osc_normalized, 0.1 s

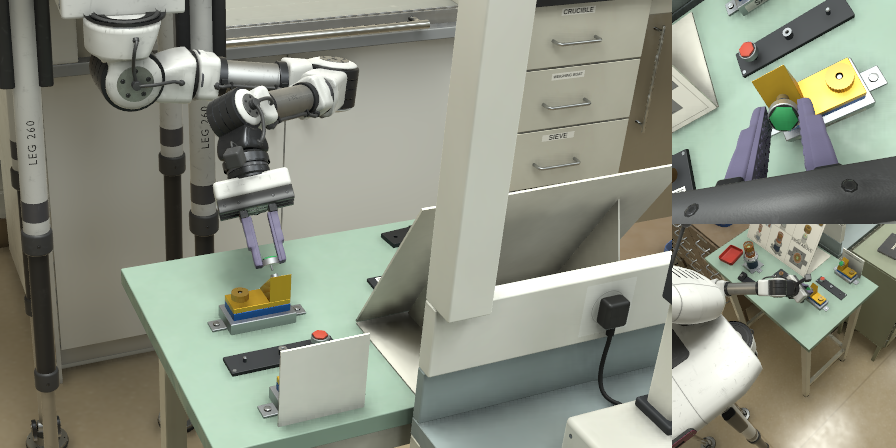R 660 126 85, 71 5 -70, -11 -98 -19, 23. Camera 1990 -285 908, -82 31 -48, 33 94 5

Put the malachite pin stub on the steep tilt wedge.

[0.009, 0.004, -0.007, 0.000, 0.000, 0.000, 0.72]
